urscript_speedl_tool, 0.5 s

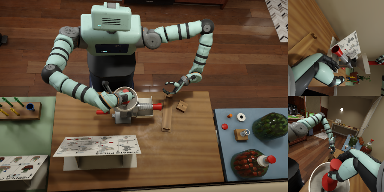R 36 1057 451, -2 86 51, 100 0 5, 16, tips 13 23 105, 18 51 105, 4 53 106. L 275 1204 569, -97 -24 1, 16 -62 77, 24, tips 13 -21 105, 18 -58 106, 3 -57 105. Base. Camera 2173, 11 92 38, 99 -12 0

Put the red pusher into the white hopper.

speedl(in_tool([-0.030, 0.000, 0.052, 0.00, -0.01, 0.00]), a=5) # right
rq_move(252) # right
set_thumb([0.002, 0.001, 0.000]) # right
set_index([0.000, 0.000, 0.000]) # right
set_middle([-0.001, -0.003, -0.001]) # right
speedl(in_tool([0.000, 0.000, 0.000, 0.00, 0.00, 0.00]), a=5) # left
rq_move(180) # left
set_thumb([0.000, 0.000, 0.000]) # left
set_index([0.000, 0.000, 0.000]) # left
set_middle([0.000, 0.000, 0.000]) # left
set_base([0.000, 0.000, 0.000])
